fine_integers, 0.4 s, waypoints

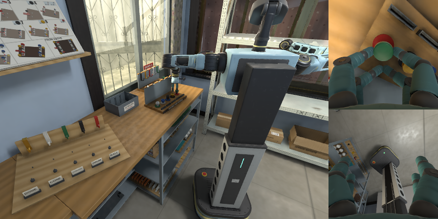R 347 -301 271, 0 0 -100, -68 -73 0, 112, tips 19 -66 131, 19 66 131, -19 66 131, -19 -66 131. L 477 436 64, 1 0 -100, -100 -1 -1, 28, tips 19 22 131, 19 -22 131, -19 -7 126, -19 5 126. Base. Camera -873 420 676, 85 7 -52, 9 -100 0
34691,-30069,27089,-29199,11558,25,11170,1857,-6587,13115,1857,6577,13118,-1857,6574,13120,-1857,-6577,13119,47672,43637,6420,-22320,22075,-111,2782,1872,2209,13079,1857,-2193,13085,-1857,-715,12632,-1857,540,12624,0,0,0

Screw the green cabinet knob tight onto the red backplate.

34736,-30046,27084,-29189,11555,39,11170,1857,-6583,13117,1857,6567,13123,-1857,6567,13123,-1857,-6567,13123,47639,43504,6344,-22685,21660,23,2940,1872,2430,13086,1857,-2407,13089,-1857,-927,12642,-1857,753,12630,6,-18,-3
